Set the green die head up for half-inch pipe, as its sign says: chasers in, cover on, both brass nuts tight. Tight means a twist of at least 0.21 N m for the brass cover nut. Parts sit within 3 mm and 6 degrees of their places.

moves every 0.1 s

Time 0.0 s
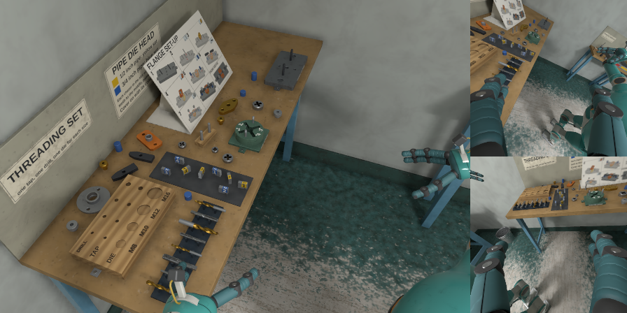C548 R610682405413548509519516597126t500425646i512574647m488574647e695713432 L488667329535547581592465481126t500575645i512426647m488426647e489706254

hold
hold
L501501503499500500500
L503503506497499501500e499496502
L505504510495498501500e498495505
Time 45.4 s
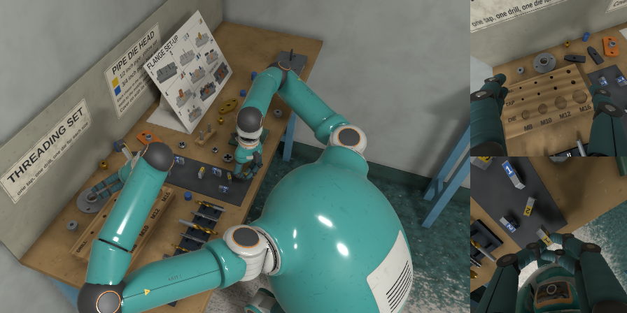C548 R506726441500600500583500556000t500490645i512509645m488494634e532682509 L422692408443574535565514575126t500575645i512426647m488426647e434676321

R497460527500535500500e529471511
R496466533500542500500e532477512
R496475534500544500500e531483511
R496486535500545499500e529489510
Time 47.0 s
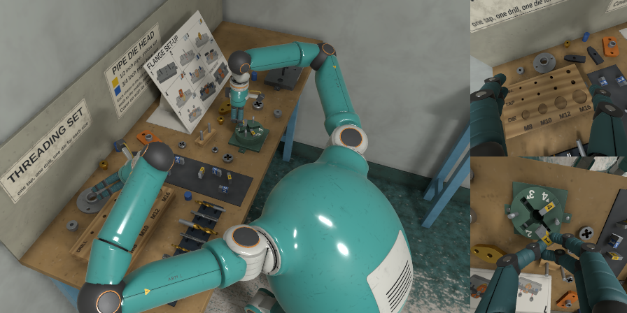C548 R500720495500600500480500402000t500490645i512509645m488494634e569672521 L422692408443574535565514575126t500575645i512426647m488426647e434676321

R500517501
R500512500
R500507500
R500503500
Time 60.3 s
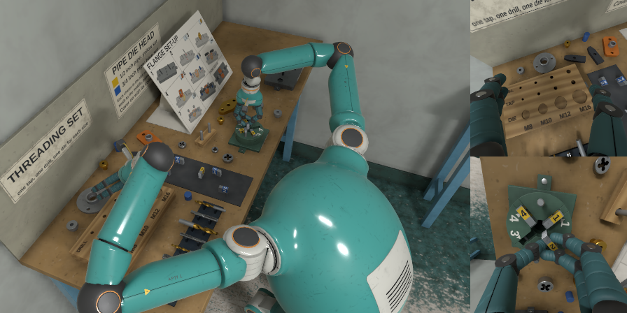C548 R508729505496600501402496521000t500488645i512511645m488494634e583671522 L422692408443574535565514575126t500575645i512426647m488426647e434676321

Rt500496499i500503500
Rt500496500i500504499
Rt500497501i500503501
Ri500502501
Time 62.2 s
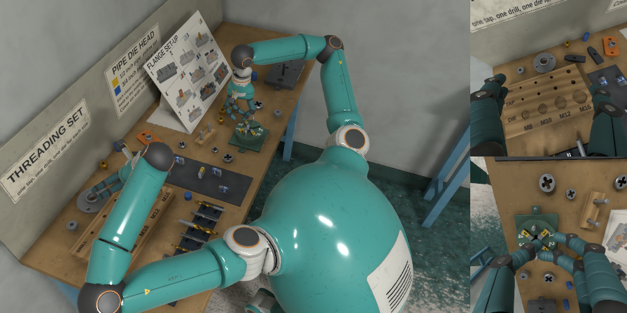C548 R498712493498600501407497538004t500482646i512515646m488492633e570662517 L422692408443574535565514575126t500575645i512426647m488426647e434676321

R464497453499520499500e452485480
R463499452499520499500e453485476
R464503452499519499500e454489474
R466508454499519500500e457493473
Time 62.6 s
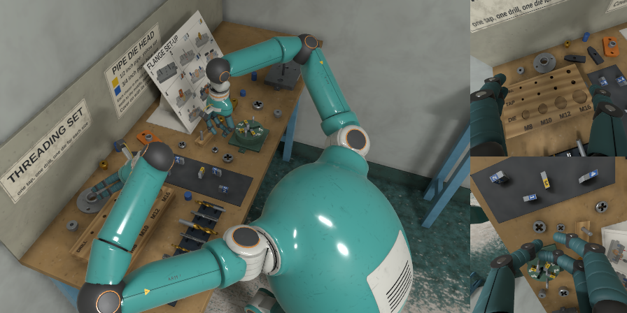C548 R482712472500600501422499563004t500482646i512515646m488492633e548656507 L422692408443574535565514575126t500575645i512426647m488426647e434676321

R470517459499517500500
R475526467499514500500
R482530478499510500500
R489528487500506500500
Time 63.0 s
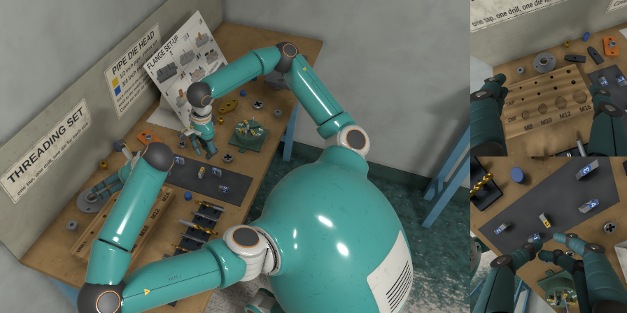C548 R471722457500600500437500578004t500482646i512515646m488492633e533658499 L422692408443574535565514575126t500575645i512426647m488426647e434676321

R495520494
R499511498
R501505500
hold
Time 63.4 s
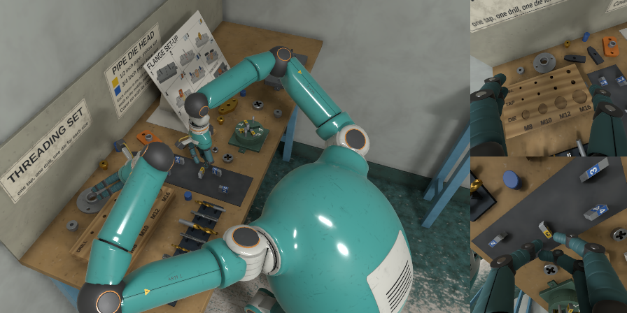C548 R470728456500600500439500579004t500482646i512515646m488492633e531661498 L422692408443574535565514575126t500575645i512426647m488426647e434676321

hold
hold
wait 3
R500502501
R500505501500501500500
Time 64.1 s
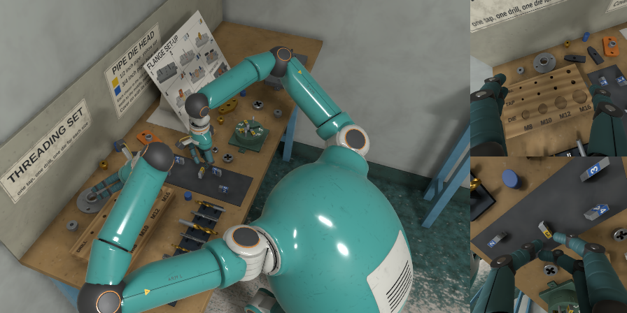C548 R470729456500600500439500579004t500482646i512515646m488492633e531661498 L422692408443574535565514575126t500575645i512426647m488426647e434676321

R500510502
R500513501500501500500e499503501
R500513501e499503501
R500511500e499503501
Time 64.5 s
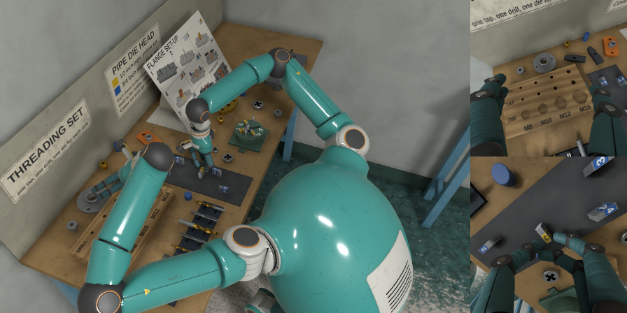C548 R470734457500600500440500580004t500482646i512515646m488492633e531663499 L422692408443574535565514575126t500575645i512426647m488426647e434676321

R500508500
R500505500
R500503500
hold
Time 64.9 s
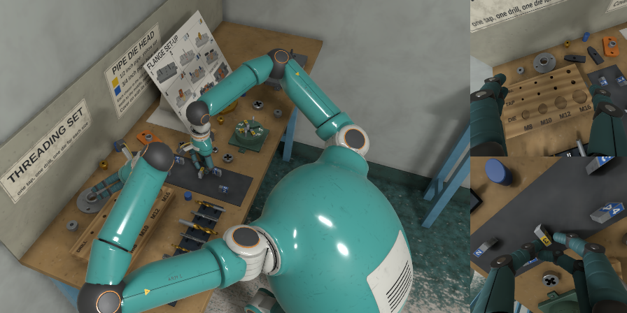C548 R470736457500600500440500580004t500482646i512515646m488492633e530664499 L422692408443574535565514575126t500575645i512426647m488426647e434676321

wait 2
Rt500507499i500494499
hold
Rt500507499i500494499
Rt500507499i500494499
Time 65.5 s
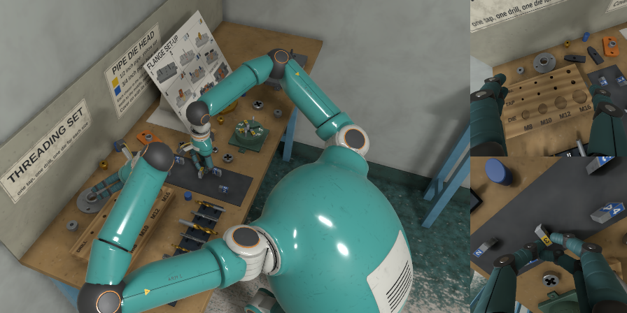C548 R470736457500600500440500580000t500486646i512510645m488493633e530664499 L422692408443574535565514575126t500575645i512426647m488426647e434676321

Rt500508498i500494498
Ri500493498
Rt500510496i500492496
Rt500511495
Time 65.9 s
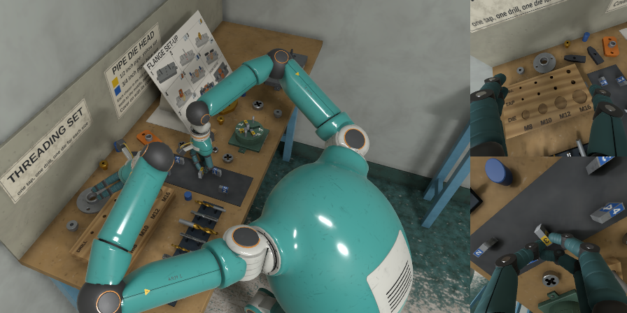C548 R470736457500600500440500580000t500488646i512508645m488493634e530664499 L422692408443574535565514575126t500575645i512426647m488426647e434676321

hold
Rt500512494m500498499
hold
hold
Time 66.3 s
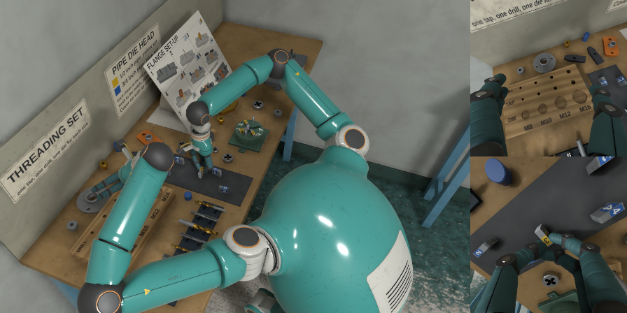C548 R470736457500600500440500580000t500489645i512508645m488494634e530664499 L422692408443574535565514575126t500575645i512426647m488426647e434676321

R500495500
R501490501
R503481503500502500500
R506473506500504500500
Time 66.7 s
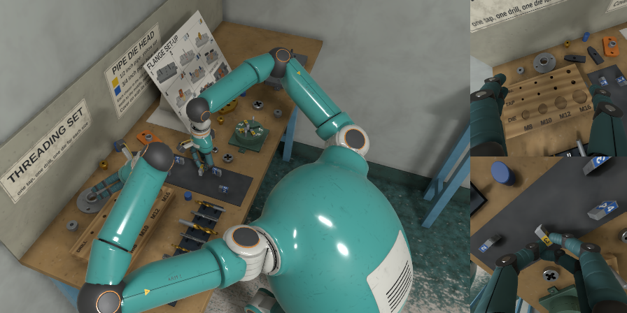C548 R471732457500600500441500581000t500489645i512508645m488494634e531662499 L422692408443574535565514575126t500575645i512426647m488426647e434676321

R513464512500507500500
R520461519500510500500e529480509
R527465525500513500500e536482513
R532473530500515499500e540487516
